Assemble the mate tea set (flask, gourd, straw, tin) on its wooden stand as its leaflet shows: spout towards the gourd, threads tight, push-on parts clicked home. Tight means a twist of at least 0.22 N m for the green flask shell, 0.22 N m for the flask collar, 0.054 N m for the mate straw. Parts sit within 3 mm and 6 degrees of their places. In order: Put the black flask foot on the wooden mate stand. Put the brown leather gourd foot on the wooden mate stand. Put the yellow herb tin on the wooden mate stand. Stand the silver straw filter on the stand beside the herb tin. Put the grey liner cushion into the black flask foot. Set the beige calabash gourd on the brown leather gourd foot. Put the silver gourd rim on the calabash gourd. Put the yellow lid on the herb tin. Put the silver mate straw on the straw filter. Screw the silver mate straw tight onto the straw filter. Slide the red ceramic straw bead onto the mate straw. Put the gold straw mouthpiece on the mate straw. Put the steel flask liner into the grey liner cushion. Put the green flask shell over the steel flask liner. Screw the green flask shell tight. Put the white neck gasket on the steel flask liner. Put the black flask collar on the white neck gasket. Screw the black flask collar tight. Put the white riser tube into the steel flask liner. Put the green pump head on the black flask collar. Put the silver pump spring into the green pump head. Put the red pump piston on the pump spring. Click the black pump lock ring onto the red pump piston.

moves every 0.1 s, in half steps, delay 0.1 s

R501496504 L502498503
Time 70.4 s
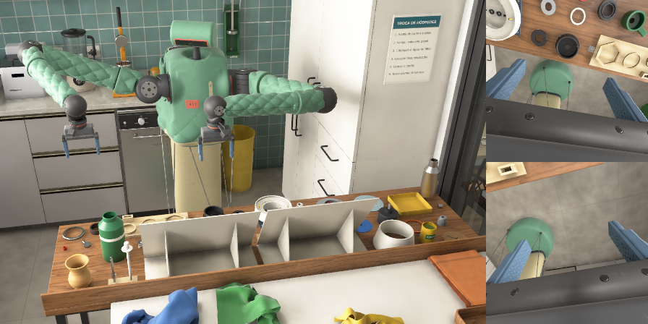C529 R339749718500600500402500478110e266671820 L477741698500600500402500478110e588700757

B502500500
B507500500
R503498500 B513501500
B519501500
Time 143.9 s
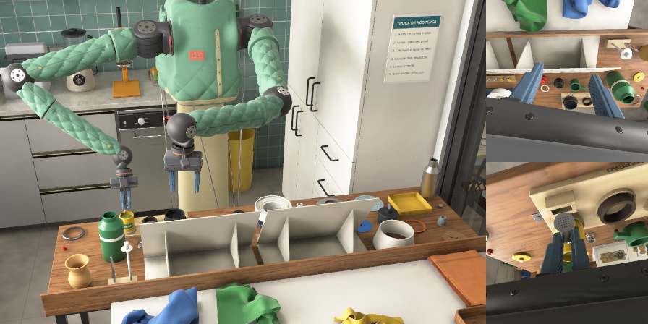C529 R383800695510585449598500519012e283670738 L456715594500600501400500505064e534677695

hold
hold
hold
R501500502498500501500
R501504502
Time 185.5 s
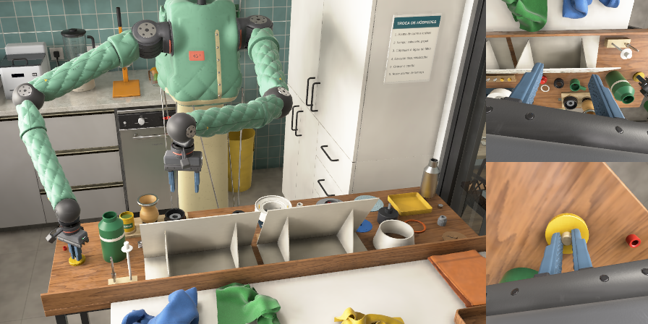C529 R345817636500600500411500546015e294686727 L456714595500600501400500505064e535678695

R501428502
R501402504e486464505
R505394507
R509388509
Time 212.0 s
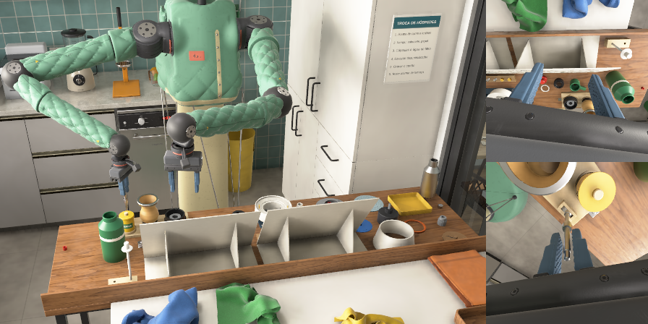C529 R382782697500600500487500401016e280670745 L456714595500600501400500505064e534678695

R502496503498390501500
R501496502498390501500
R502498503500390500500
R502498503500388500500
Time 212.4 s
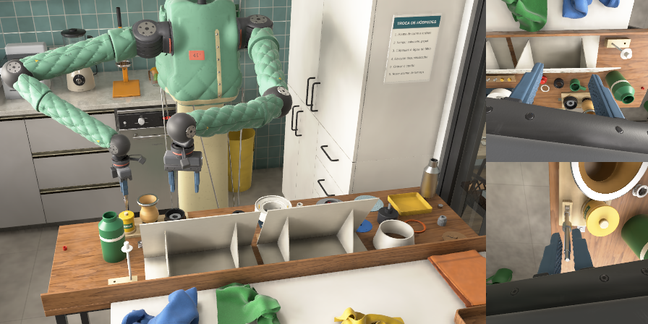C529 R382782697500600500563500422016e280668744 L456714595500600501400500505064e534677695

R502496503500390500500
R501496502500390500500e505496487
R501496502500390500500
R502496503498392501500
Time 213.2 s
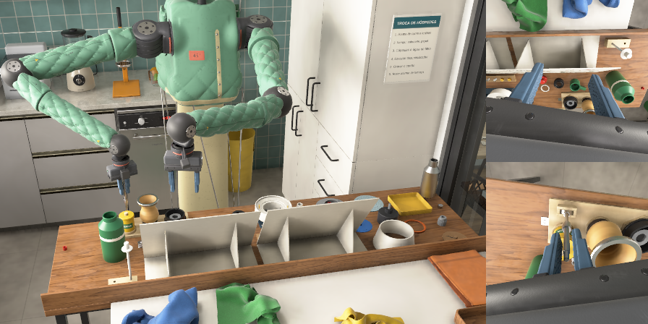C529 R382782697500600500578500562016e280667743 L456714595500600501400500505064e534677695

R501496502500488500500
hold
R502498503500500500484
hold
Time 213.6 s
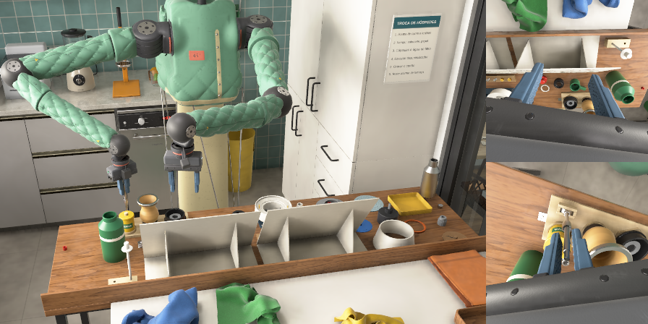C529 R382782697500600500574500567016e280667743 L456714595500600501400500505064e534677695

hold
hold
R501496504500526500500
R501496504500568500500e506502491
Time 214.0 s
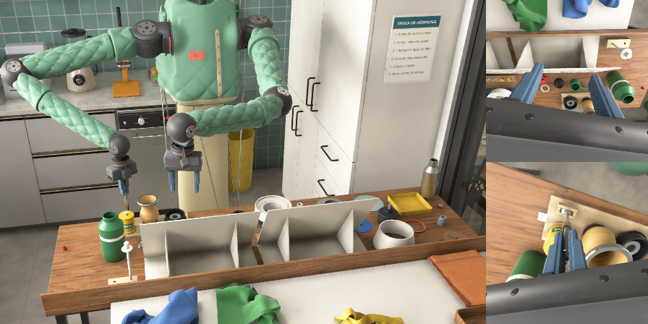C529 R382782697500600500579500562007e280667743 L456714595500600501400500505064e534677695

R502498503500600500500
R501498502501608502500
R502498503500608500500
R502498503500608500500
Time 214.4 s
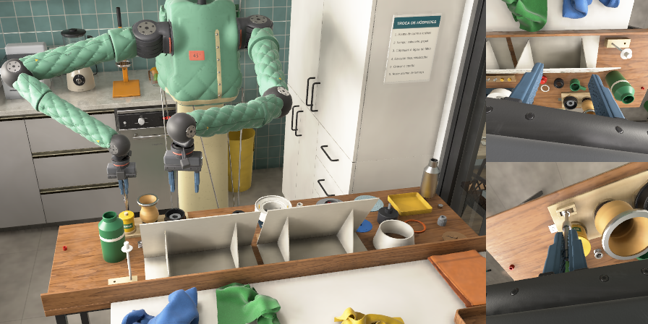C529 R382782697500600500599500489007e280668743 L456714595500600501400500505064e534677695

R502496503500608500500
R502498503500610500500e504506492
R502498503500610500500
R502496503500608500500
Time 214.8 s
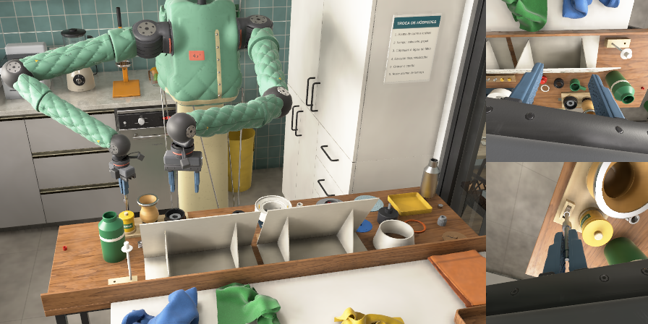C529 R382782697500600499560500420007e280668743 L456714595500600501400500505064e534678695

R502496503500608500500
R500498503500610500500
R500498503499610498500
R502498503499612498500e504504495
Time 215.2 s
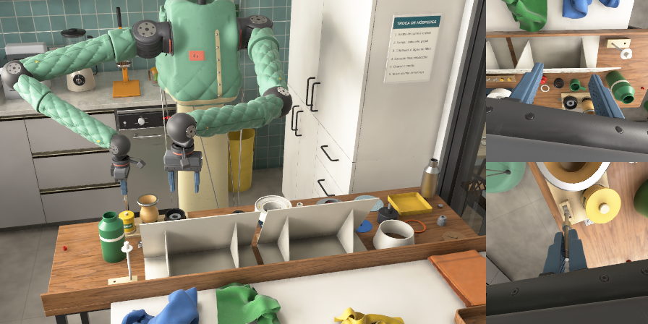C529 R382782697500600499483499402007e280670745 L456714595500600501400500505064e534678695

R502498503500608500500
R501498502500610500500
R501498502500610500500
R502496503500610500500
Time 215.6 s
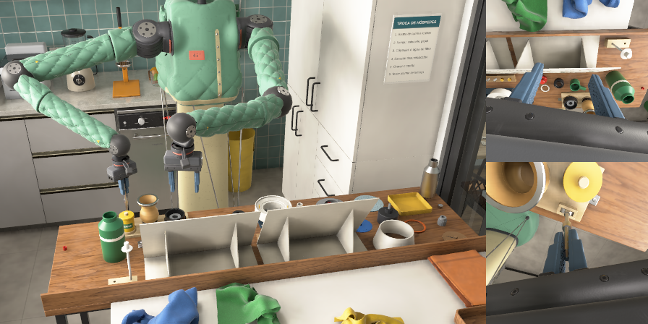C529 R382782697500600500417500444007e280670745 L457714595500600501400500505064e534677695

R502496503500612500500
R502498503499610498500e504502492
R502498503499610498500
R501496502500608500500
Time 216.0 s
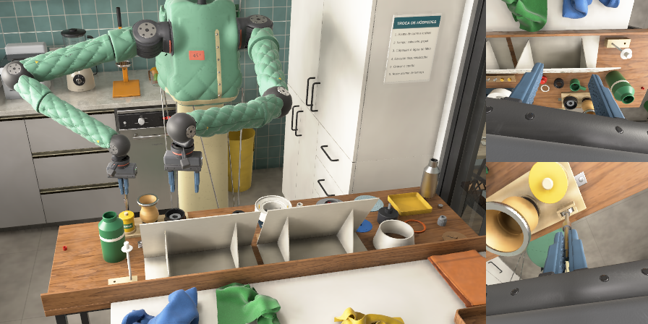C529 R382782697500600500403500523007e280670745 L456714595500600501400500505064e534678695

R501498502500608500500
R502498503500610500500
R502496503498610501500
R502496503500610500500
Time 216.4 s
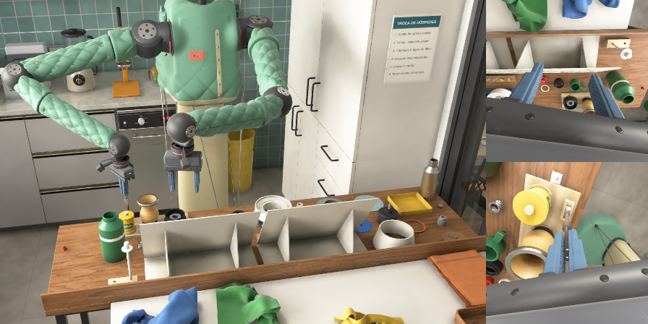C529 R382782697500600500450500586007e280672746 L456714595500600501400500505064e534677695

R501498502500584500500
R501498504500542500500
hold
hold
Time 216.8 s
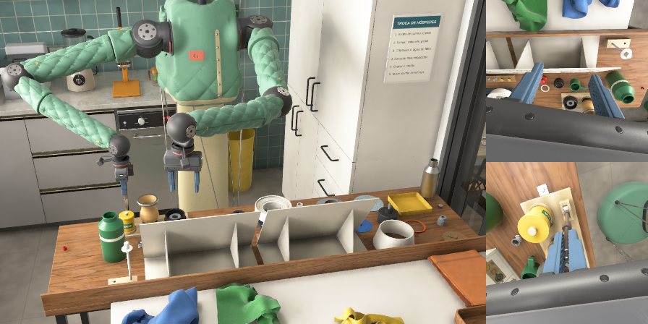C529 R382782697500600500486500599007e279672747 L456714595500600501400500505064e534678695

hold
R501496502500500500510
R501496502500500500509
hold
R502498503
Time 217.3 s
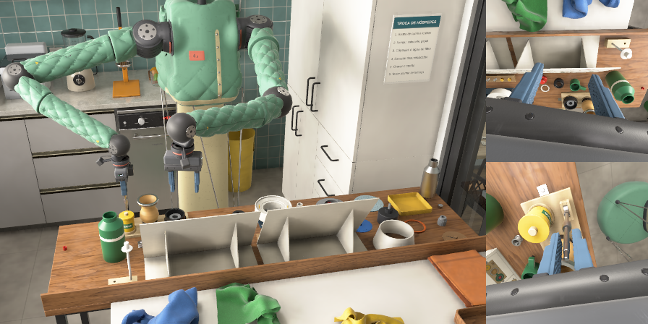C529 R382782697500600500486500599016e279672747 L456714595500600501400500505064e534678695

R502498503500476500500
R502498503500432500500e507498485
R501496502498402501500
R501496502498394501500
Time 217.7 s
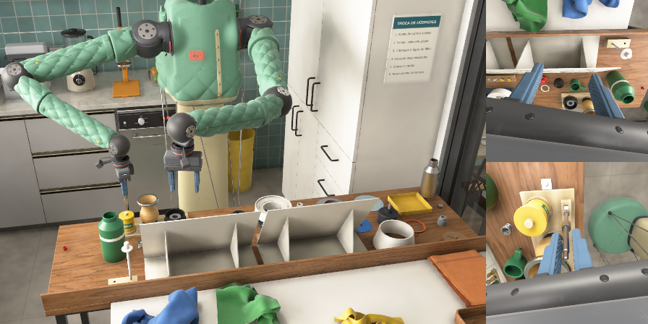C529 R382782697500600499447501585016e280671746 L456714595500600501400500505064e534677695

R501498504501390502500
R502498503501390502500
R502496503500388500500
R502496503500392500500
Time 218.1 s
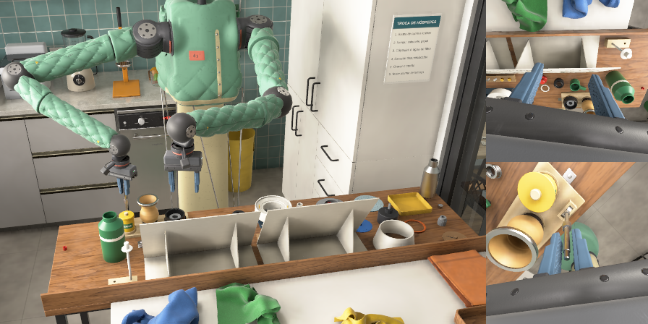C529 R382782697500600500402500519016e280671746 L456714595500600501400500505064e534677695

R501496502500392500500
R501498502500390500500e505496487
R501498502500388500500
R501496502498392501500
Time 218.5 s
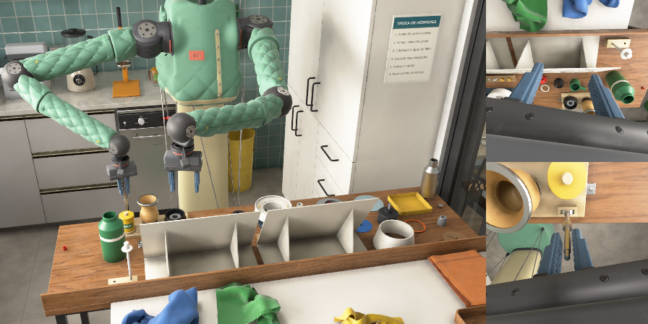C529 R382782697500600500419500442016e280670745 L456714595500600501400500505064e534677695

R502496503498392501500
R502496503501392502500
R501498504501390502500
R501498504500390500500
